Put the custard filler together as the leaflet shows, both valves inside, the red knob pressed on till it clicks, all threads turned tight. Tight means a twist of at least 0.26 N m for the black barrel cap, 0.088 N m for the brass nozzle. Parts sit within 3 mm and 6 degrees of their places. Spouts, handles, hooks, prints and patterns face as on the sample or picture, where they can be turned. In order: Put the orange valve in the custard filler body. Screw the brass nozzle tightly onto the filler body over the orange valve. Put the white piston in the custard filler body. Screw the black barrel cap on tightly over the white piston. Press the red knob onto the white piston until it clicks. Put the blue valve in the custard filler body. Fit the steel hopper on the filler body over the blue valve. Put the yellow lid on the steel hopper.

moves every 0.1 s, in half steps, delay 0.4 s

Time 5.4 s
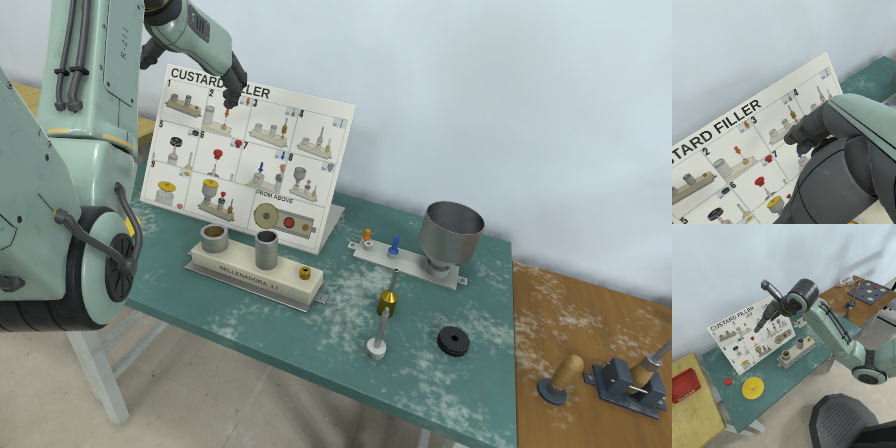C535 R445548418456572553589528536115t519487648i527625649m505626650r484626645e451557308

hold
Rm500498500
Ri497500500m500477498r500488501
Ri495500500m501448482r500451492
Ri493500499m502437455r502431465
Rm502456451r503443438
Rm502482466r504475446
Rr501495472
Rm500498492r500500492
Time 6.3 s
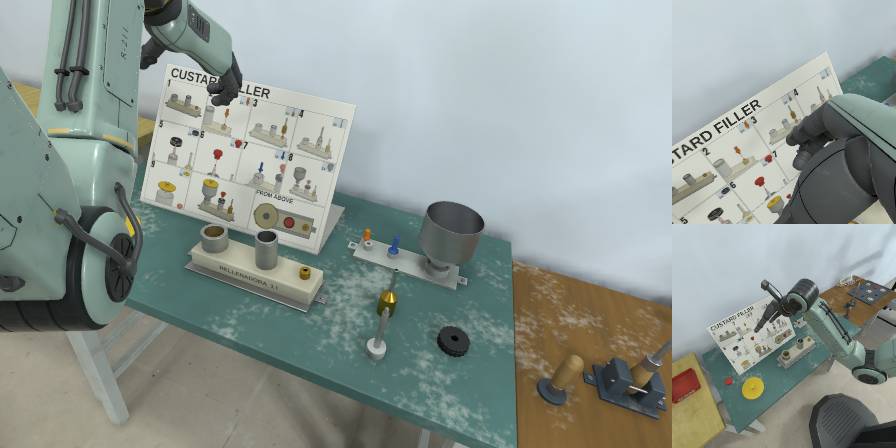C535 R445548418456572553589528536091t519487648i522623649m506571628r483574634e451557308

Ri500501500m500500494
R508506499500502500500t500503501i500497500m500500496
R522516496500506498500t500507501i500493500
R539530493499512496500t500510501i500491500
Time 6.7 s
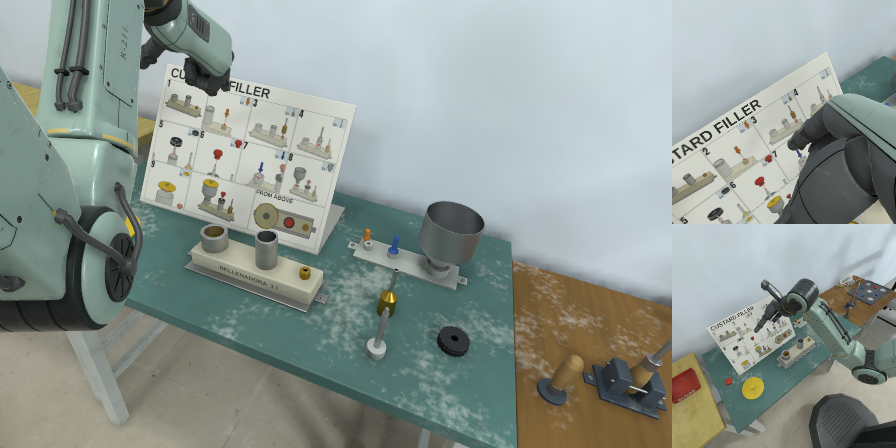C535 R445548418456572553589528536081t520487647i520621650m508553595r487548581e451557308

R555544491501518496500t500511500i500491500
R567554489501522494500t500510500i500491500
R575558487501524494500t500510500i500490500
R577560489501524494500t500510500i500489500
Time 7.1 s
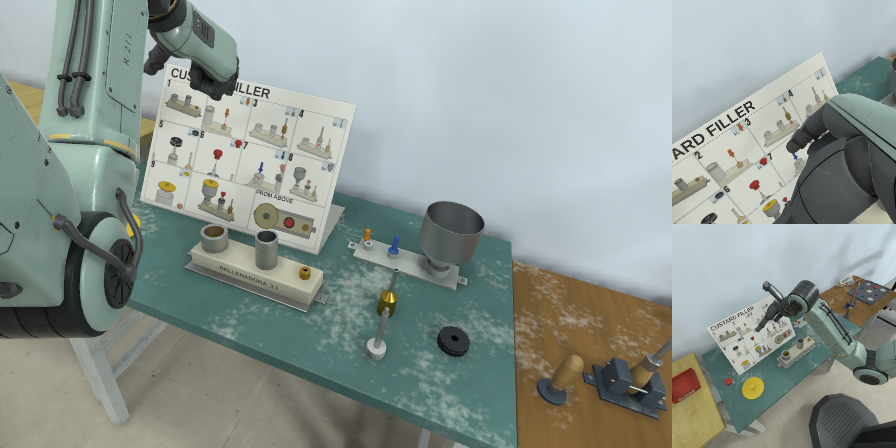C535 R450552417460573555591526532069t520494649i520613650m508553589r487549580e452558305

R577562489499526492500t500511500i500489500
R577562487499526492500t500511500i500489500
R579562487499526492500t500510500i500490500
R579560487499526492500t500510500i500490500
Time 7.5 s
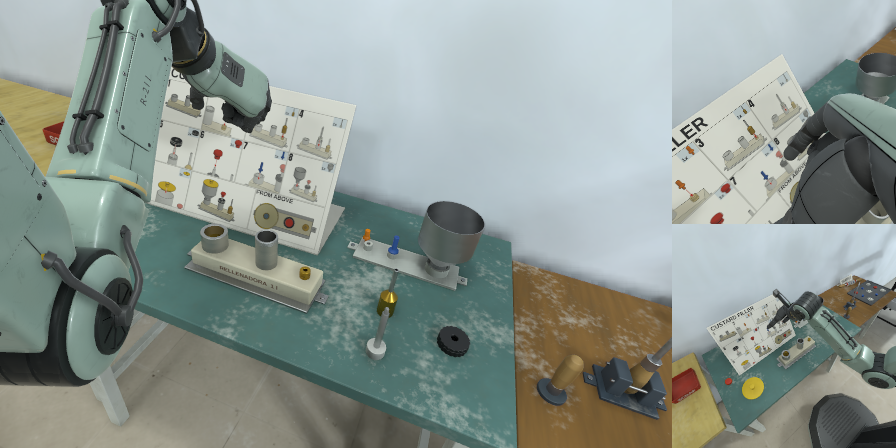C535 R467565415473574561596523516050t520507649i520600650m508553589r487549580e454560297

R579560487498524490500t500510500i501489500
R579560489498524490500t500510500i500495500
R577562489496526490500t500510500i500495500
R577560489496526490500t500502499i500495499
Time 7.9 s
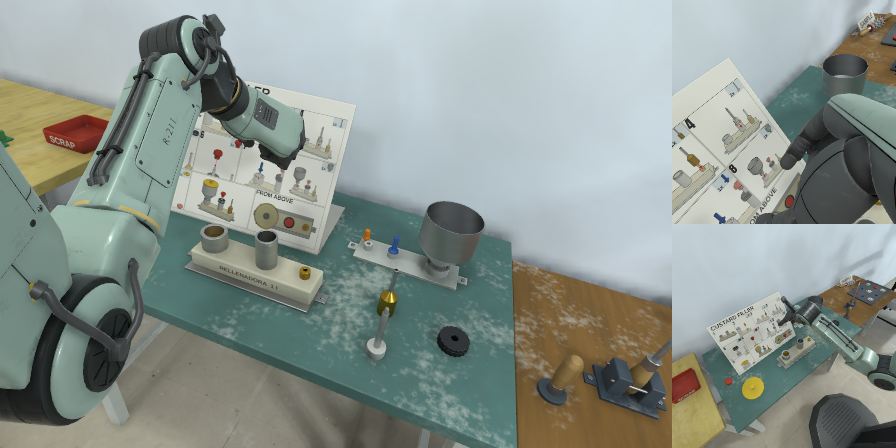C535 R485579412489576564598517497030t520520649i520587650m508552589r487549580e456561292

R579560489496524490500t501513496i503481495m500500497r500500497
R577562489497524492500t500501500i500498500m500500501r500499500
R578562491495524493500t499500501m500500501r500500501
R573560498495524493500t499497501i499504501r500500501
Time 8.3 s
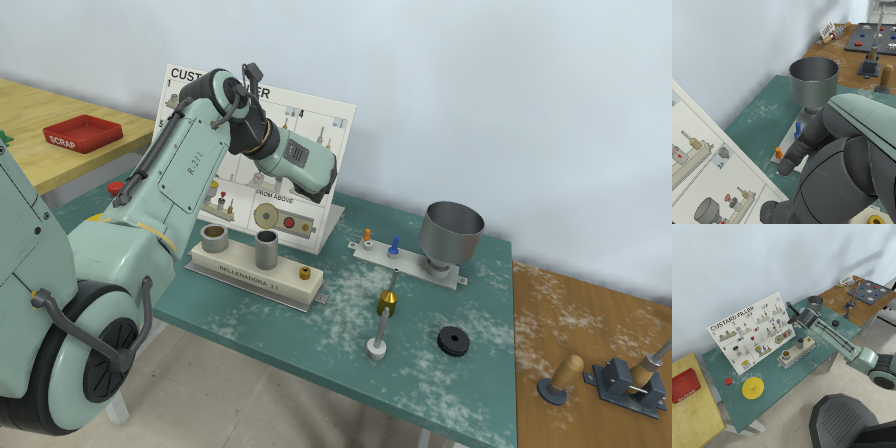C535 R504592409506578563597510478015t520531649i520579650m508552589r487549580e457561293

R562560506495524493500t501513497i502488497m500500497r500501498
R545552513495520493500t500501500i500502500m499500500r499500500
R527540516495514497500m500500501r500500501
R514522512498508498500i498509502
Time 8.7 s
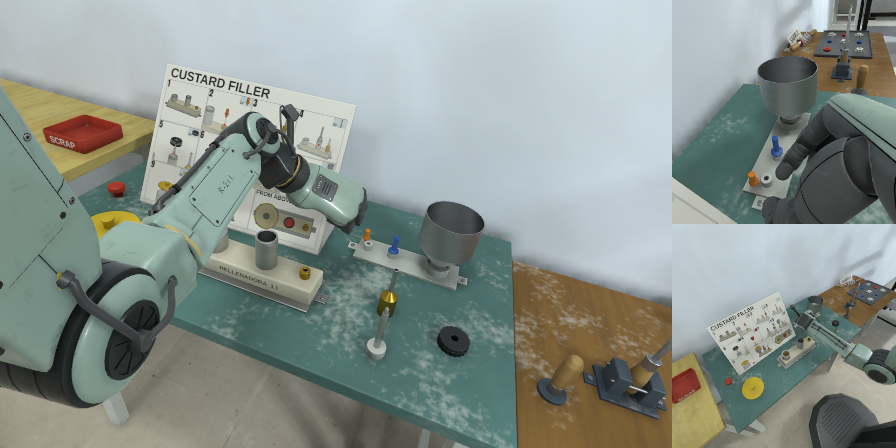C535 R519605407519579559593505463011t520534648i521575650m508552590r487548580e459560297

R505506503
R500500500
hold
hold
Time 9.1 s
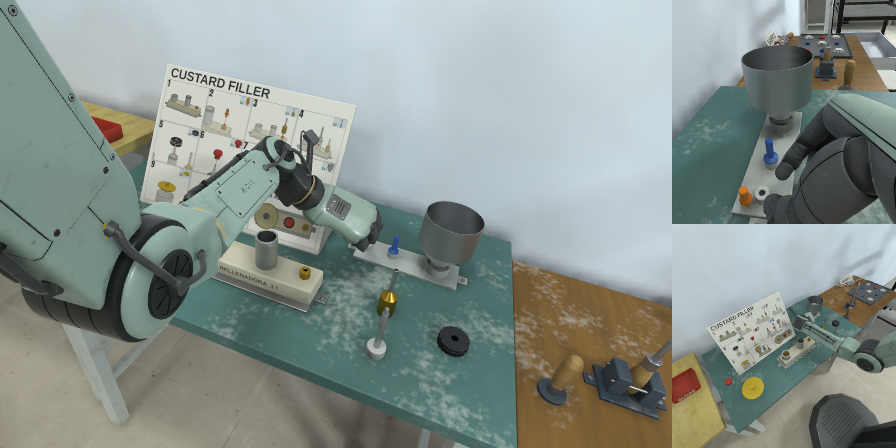C535 R529615410529580553588500452009t519536648i521575649m508553589r486549580e463556308

R503504508
R507508515
R512514524
R515520530
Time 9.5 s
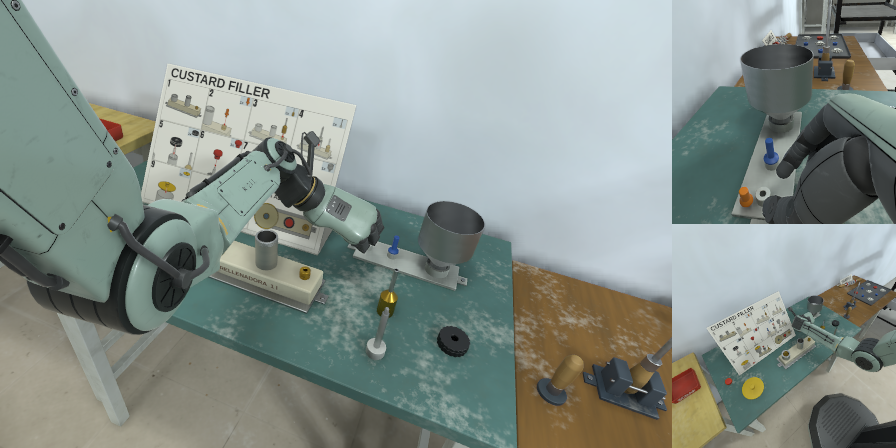C535 R529616410529580553587500451011t519535648i520577650m508553590r487549580e463556310

R516522532
R513524526498498500500
R509518519
R506512511500498500500
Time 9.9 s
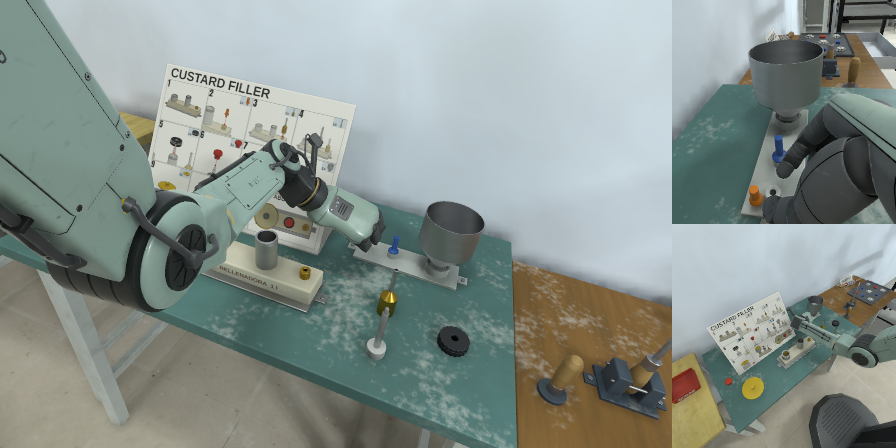C535 R531619415529580553587500451011t519535648i520577650m508553590r487549580e465553317

R503508504t500504500i500497500
R500502502t500505500i500495500
Ri501495500
R500500500500502500500t500504500i501495500
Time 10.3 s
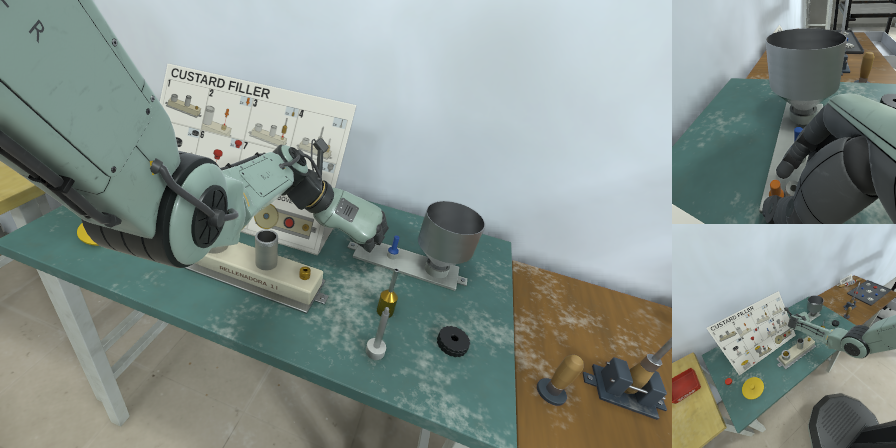C535 R534623419529580552588500452011t519535648i520577650m508553590r487549580e467549323

Ri501495500
Rt500503500i500495500
Rt500503500i500495500
R500502500t500501499i500498499
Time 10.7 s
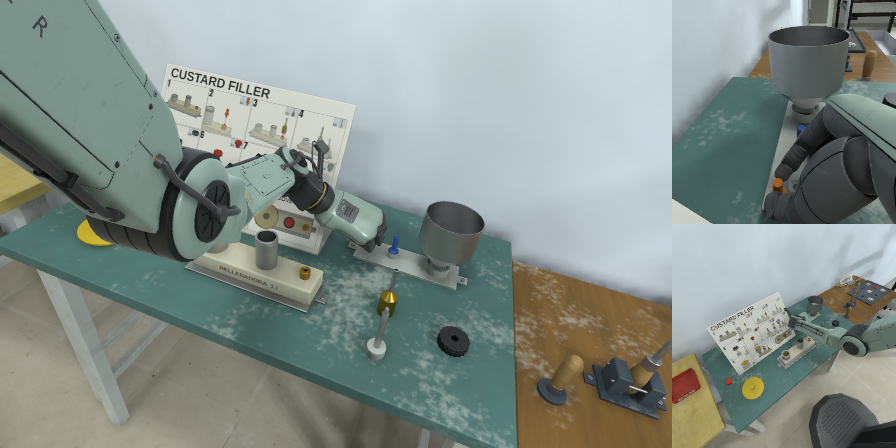C535 R534624420529580553588500452004t519540648i521573650m508552590r487549580e468549324

R500502500t500505498i501495497m500500498r500500498
R500502500500502500500t501509497i502491496m500499496r500500496
R500500500
Rt501509498i501492498m500500496r500500496
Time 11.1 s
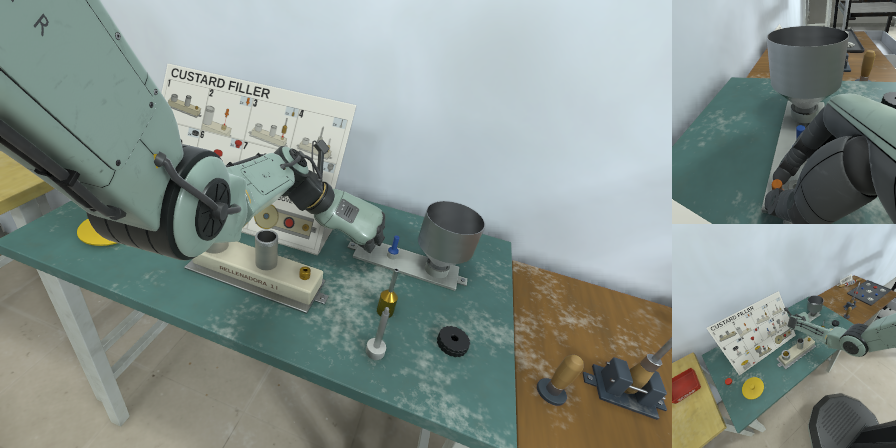C535 R534624420529580552588500452000t520541649i521568651m508552590r487549580e468549324

Rm500500496r500500497
R500492500m500500496r500500497
R500480498500498500500m500500496r500501497
R492472487
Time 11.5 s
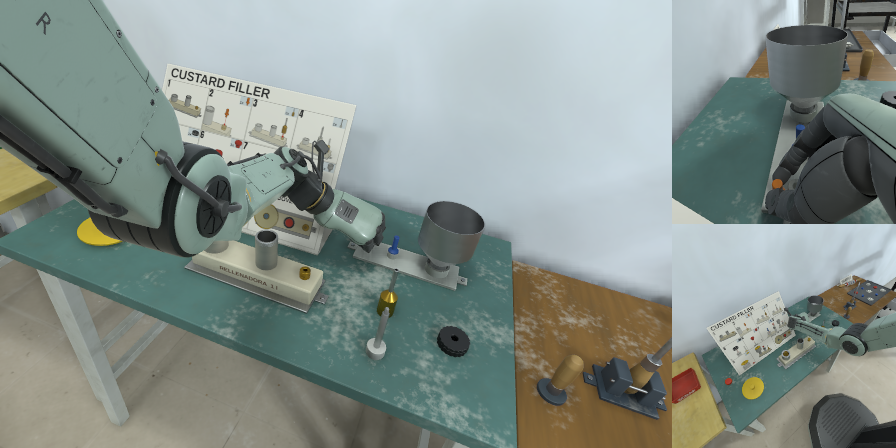C535 R534624420530580552587500451000t520542648i522568649m508552586r487549576e468548325

R481468473502498500500m500500496r500501497
R469468459502496500500
R456470445500494500500m500501497r500501497
R448474436
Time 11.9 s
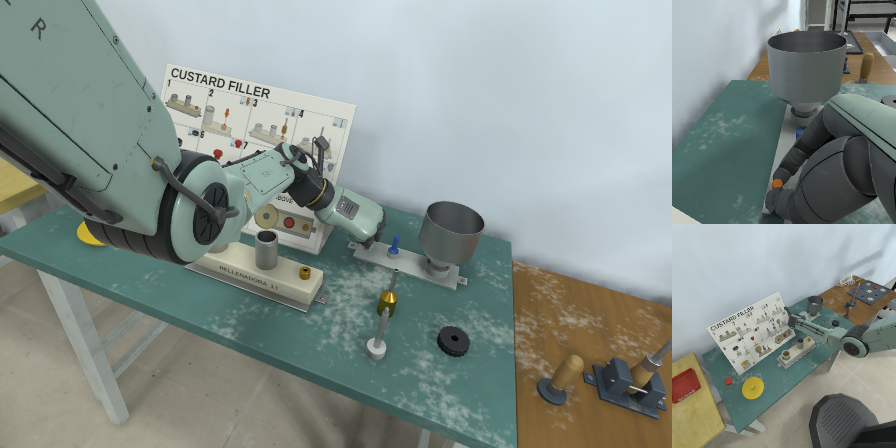C535 R533620418529580552588500452000t520542648i522568650m508552580r487550572e467550321

R444478431500496500500
R441480427500494500500
R441482425500494498500
R443482427500494500500
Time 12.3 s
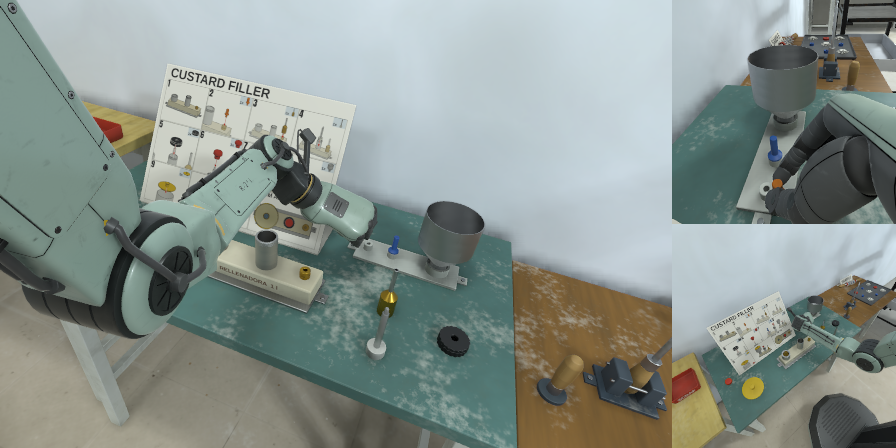C535 R525614409527580554589500454000t520542648i522568650m508553577r487551569e463556309

R445482430500494500500
R451486439500494500500
R461490452500494500500
R474500466
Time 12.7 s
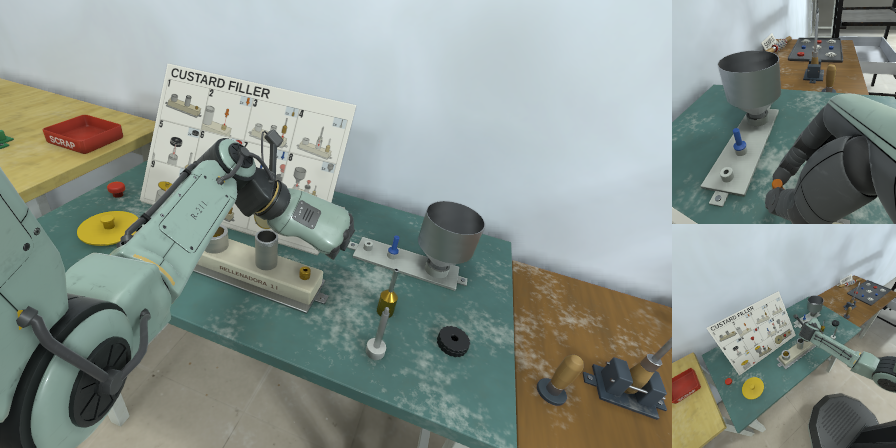C535 R511609391525580555591500459000t520542648i522568650m508553577r487551568e456562284

R487514482500498500500
R497518494
hold
hold
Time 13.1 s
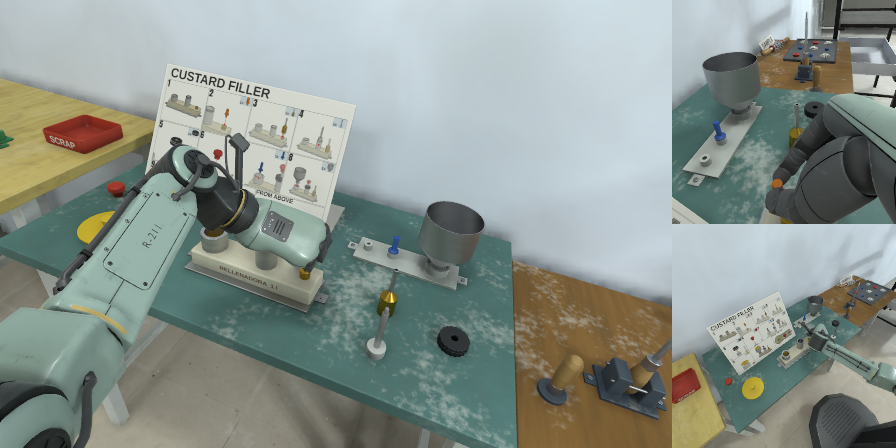C535 R502606380523580556593500462000t520542648i522568650m508553577r487551568e454562270

hold
hold
R498502500
R498506500
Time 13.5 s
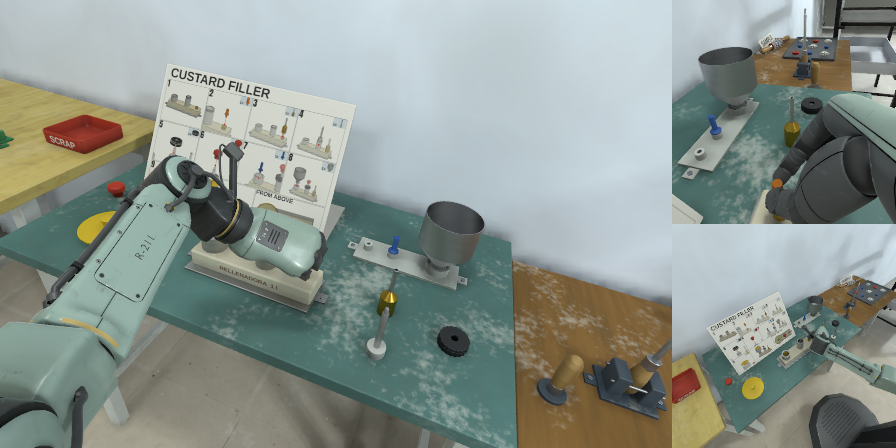C535 R501609379523580556593500463000t520542648i522568650m508553577r487551568e454562269

R498508500
R498510500
R500510500500498500500
R500510500
R500510500
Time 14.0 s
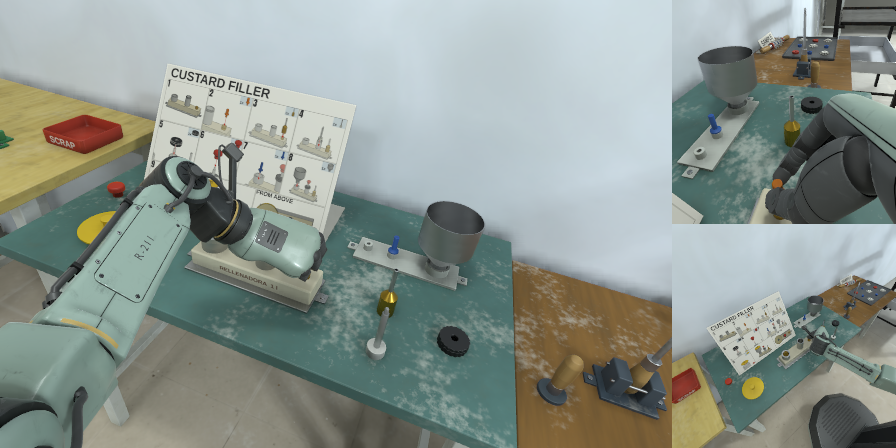C535 R501610379523580556593500462000t520542648i522568650m508553577r487551568e454562269

R500510500
R500510500
R500510500
hold
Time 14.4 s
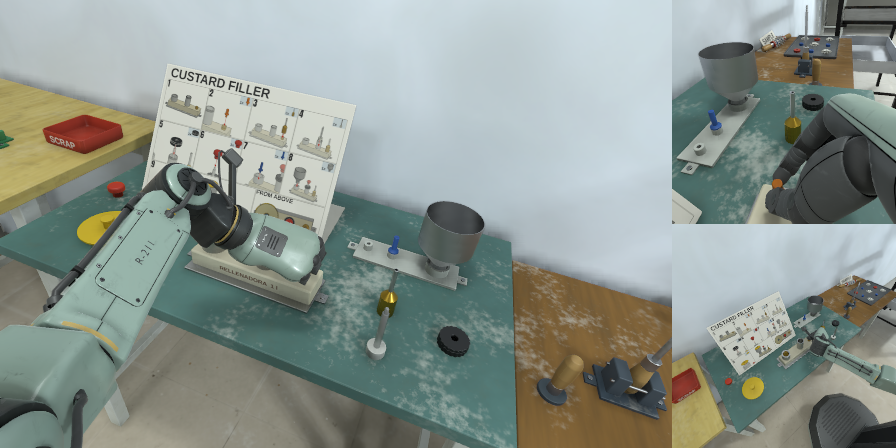C535 R501612379522580556593500463000t520542648i522568650m508553577r487551568e454562269

hold
hold
Rt501504499i501496499
Rt500501500i500499500
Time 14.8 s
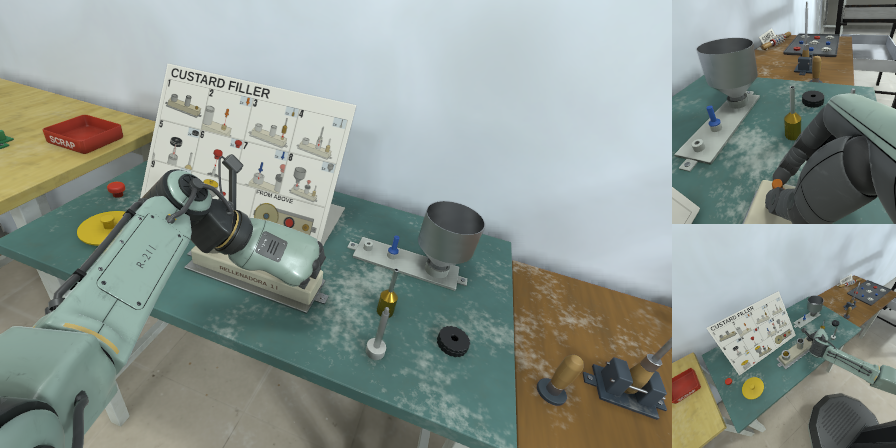C535 R501614379522580556593500463000t520543648i522568650m508553577r487551568e454562269

Rt500499500i500501500
hold
R500498500500498500500t500499500i500501500
R500496498t500499500i500501500
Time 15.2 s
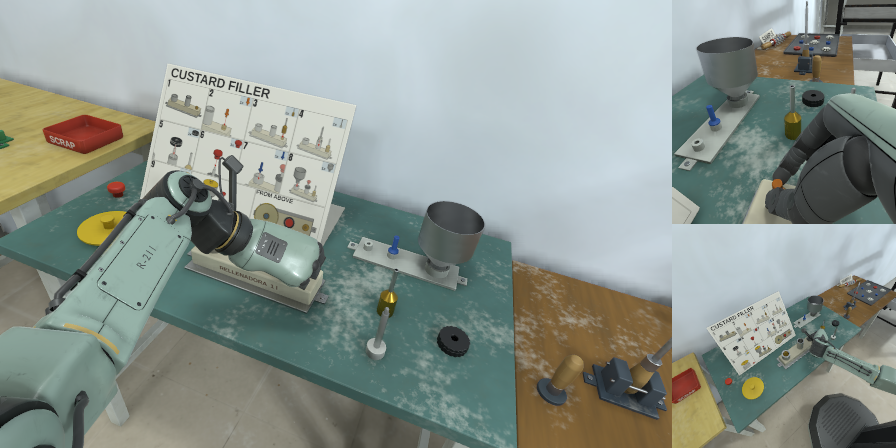C535 R501614379522580556593500463000t520542648i522568650m508553577r487551568e454562269

R499490494498498500500t500495500i499505500m500500501r500500501
R499482492498496502500t500493500i499508500m500499506r500498506
R507474503496492503500m500499505r500497507
R517470517494486503500t500498500m500497506r500498507
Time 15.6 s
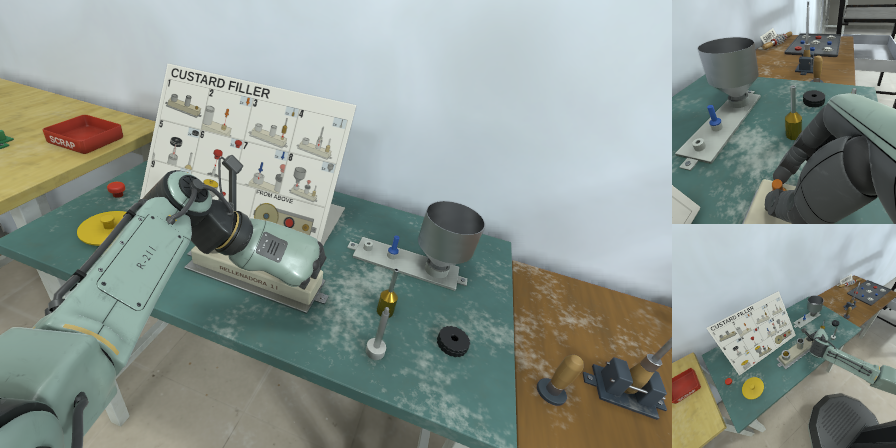C535 R501614379522580556593500464002t519540648i522570650m508553577r487551568e454562269

R534476533490480504500m500500507r500500506
R549488538488478502500
R556504533488476502500m500502504
R555520523488476500500r500500501
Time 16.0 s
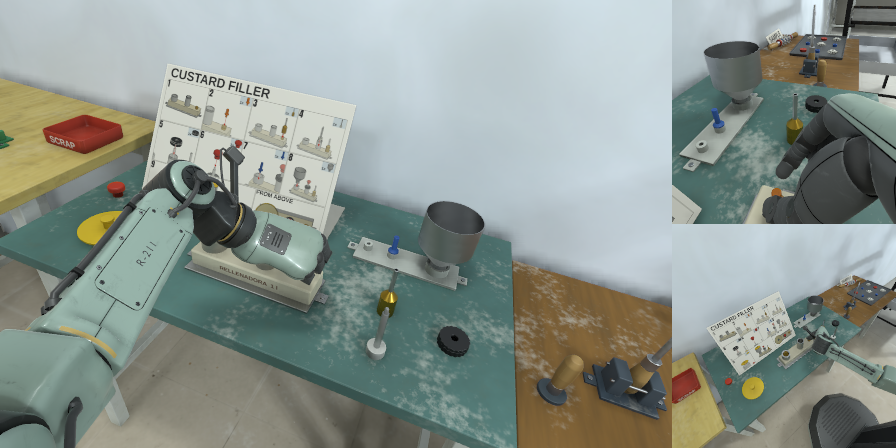C535 R502608380517582555596501470011t519534648i521578650m508551582r487548575e454562268

R545524515492480499500
R534522506494486499500
R517514503m500500501
hold
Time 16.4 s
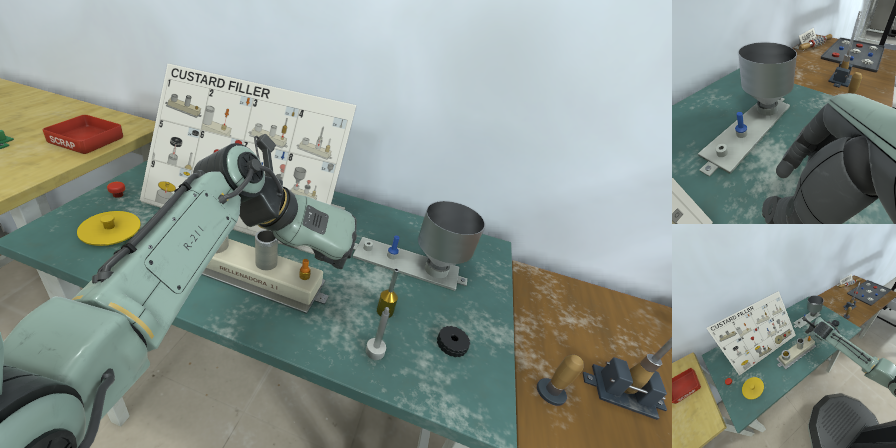C535 R512609386506586550599501486012t519534648i521578650m508552588r487549579e454562274

R500500500500500500500
hold
hold
hold
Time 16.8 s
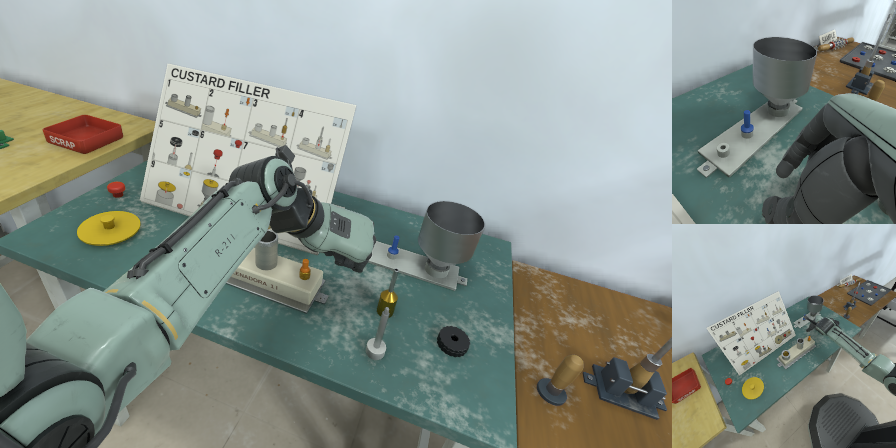C535 R518612388503588547600500495012t519534648i521578650m508553589r487548579e456562278

R500490500e500490500
R500474500e500474500
R500460498e500462500
R500452498e500458500
R500452500e500458500
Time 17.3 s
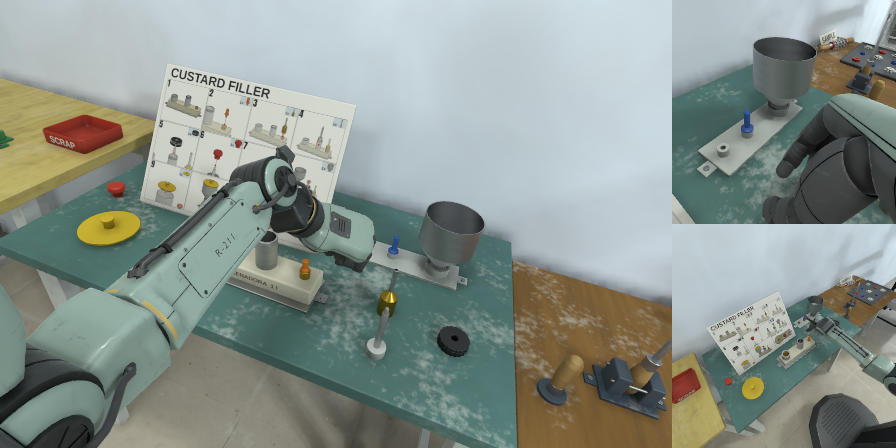C535 R518612388502588547600500495012t519534648i521578650m508553590r487548579e456562278

R500456500e500460502
R500462500e500460500
R500476500e500462500
R500492500
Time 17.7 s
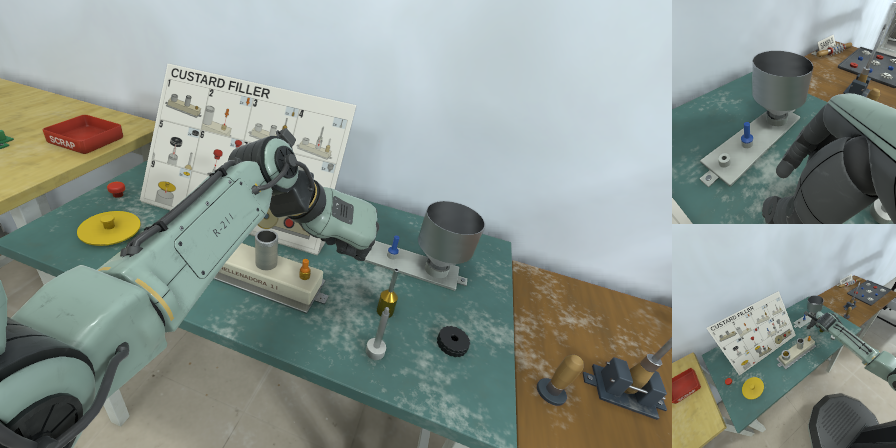C535 R518603387502588547600500495012t519534648i521578650m508553590r487548579e456553278

hold
hold
hold
hold
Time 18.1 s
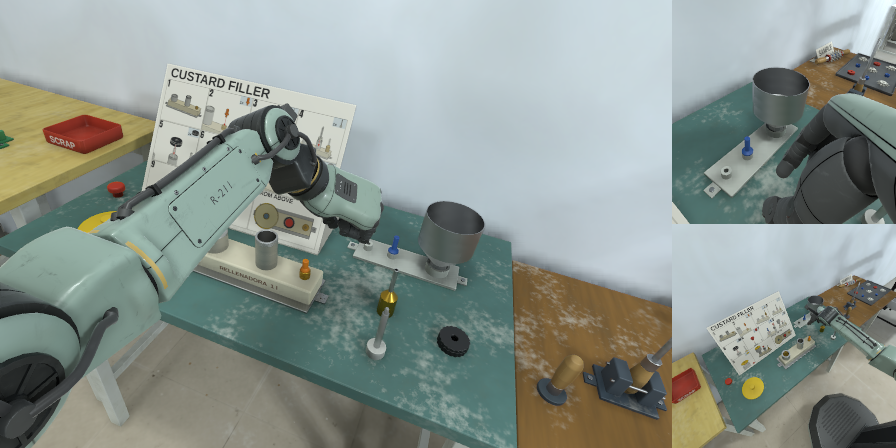C535 R518596388502588547600500495012t519534648i521578650m508553590r487548579e456546278

Rt500497501i500504501m499500502
Rt500486503i500517503m499499516
Rt500469502i502529502m498518542
Rt500462499i505533499m497556554
Rt501468496i508529496m501569539
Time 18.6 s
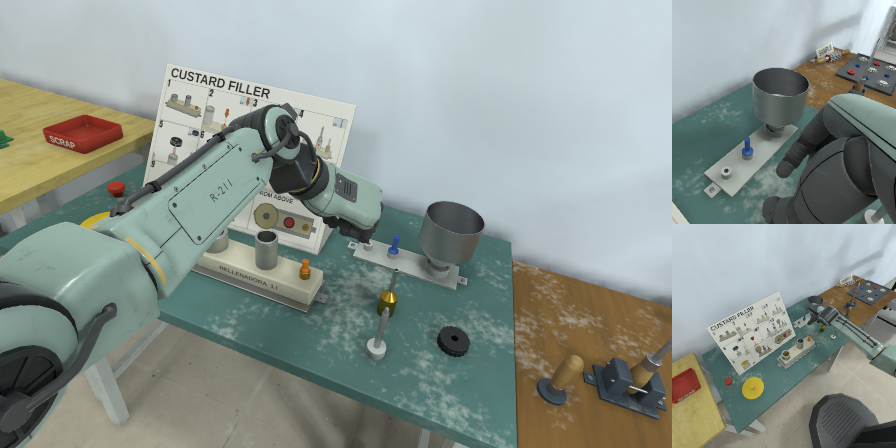C535 R518596388502588547600500495012t519534648i521578650m508553590r487548579e456546278

Ri508518496m502544515
Ri505508498m503524501
hold
Rt500502500i501500500m500502499
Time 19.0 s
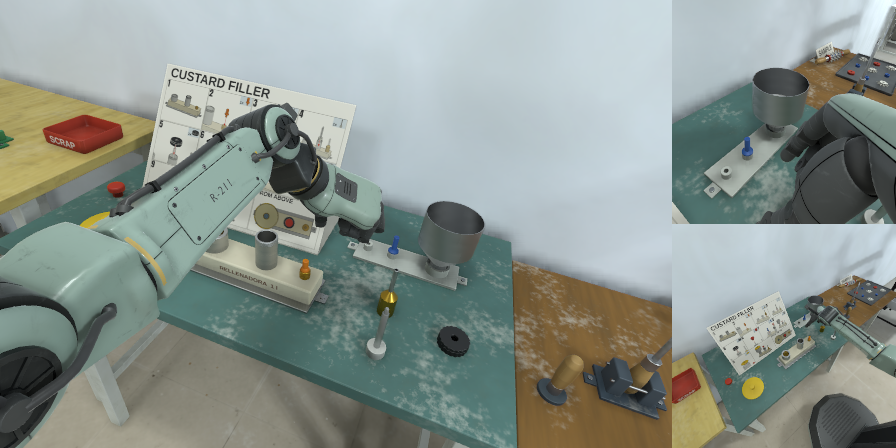C535 R518596388502588547600500495083t519499650i524613652m505588645r487548579e456546278

R506500497496496501500t499508501i500495500m500493499
R515504491494488499500t499511501i500492501m500490500
R526508485490480500500t500512501i500491500m500489500
R535512480486474498500t500511500i500491500m500489500
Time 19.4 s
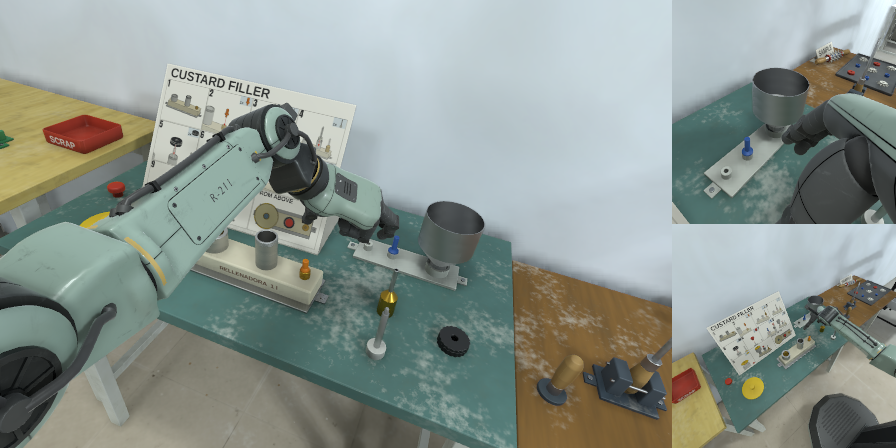C535 R518596388502588547600500495115t520487648i531625649m508625650r487548579e456546278

R541512477486470498500t500511500i500490500m500489500
R541512477485468496500t500511500i500490500m500490500
R541514477483470495500t500511500i500490500m500490500
R539516477483470495500t500510500i500490500m500490500
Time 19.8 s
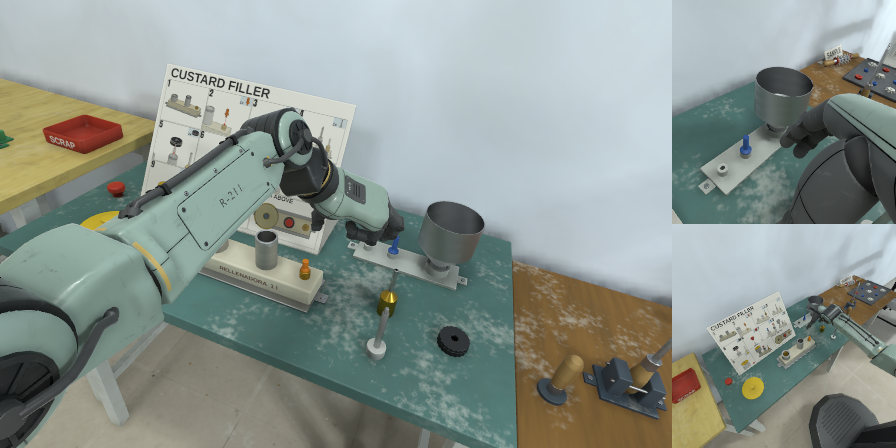C535 R522597385497591541600500507093t520501649i531614650m508612650r487548579e456546278

R537516478485468494500t500509500i500489500m500489500
R536516476486468492500t500509500i500489500m500495500
R534516476486470492500t500502500i500495500m500495500
R530516477486470492500t500502500i500495500m500496500
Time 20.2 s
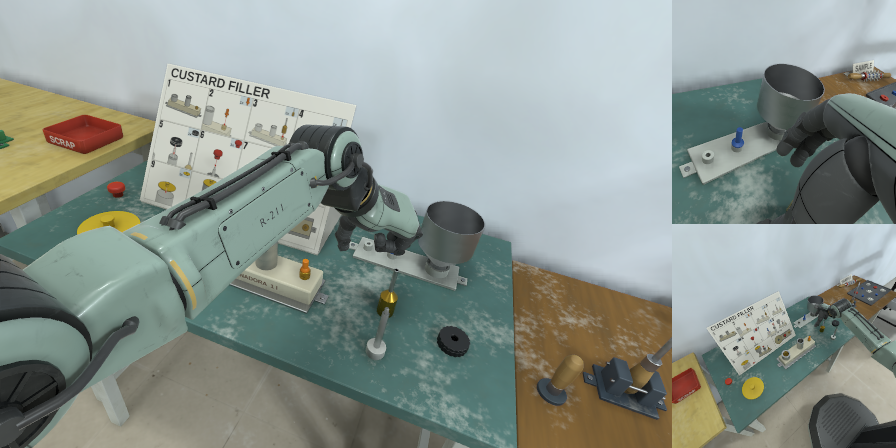C535 R531601379491596528595500530066t520514649i531601650m508599650r487548579e459546280

R529518477486468490500m500498500
R527516479486468490500t501511498i500492499m500495499r500500498
R525516481488470490500t500502500i500500499m500499500r500500501
R520518486490470490500i500502500r500500501
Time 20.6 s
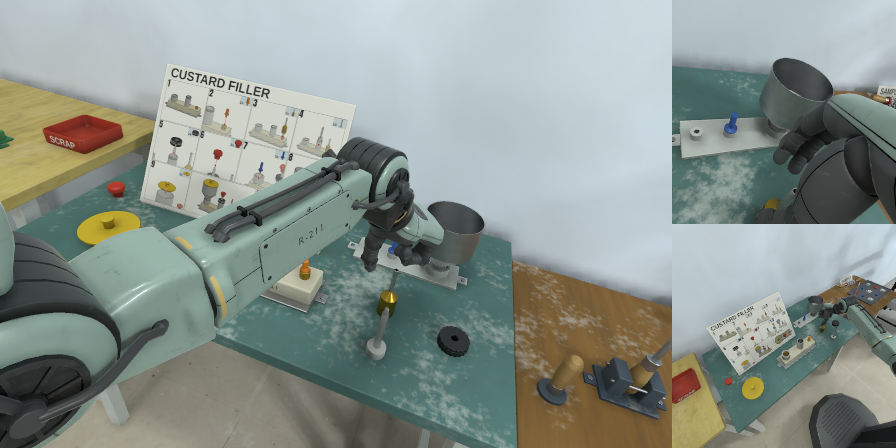C535 R538605373491598515585500552048t520522649i531590650m508590650r487548579e462545282

R513518492492472491500
R506518497493480493500
R500514500495488495500
hold
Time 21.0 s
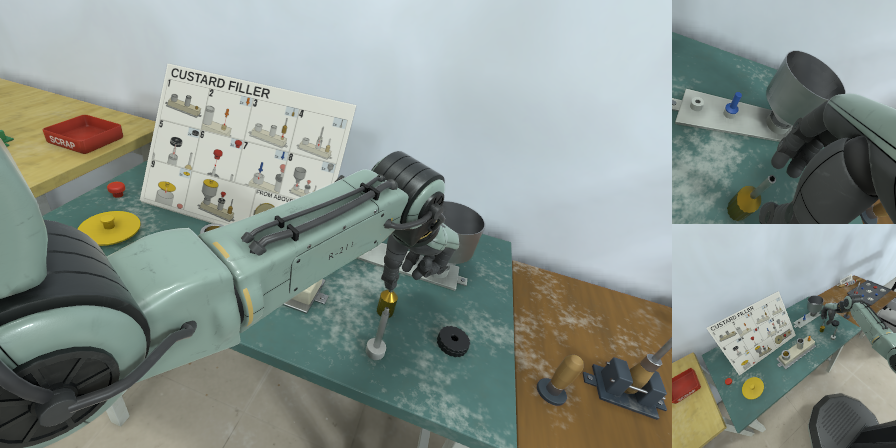C535 R544608369495600505572500569037t520529648i531584650m508586649r487548579e465545284

hold
R498500500
R491508506
R484516513
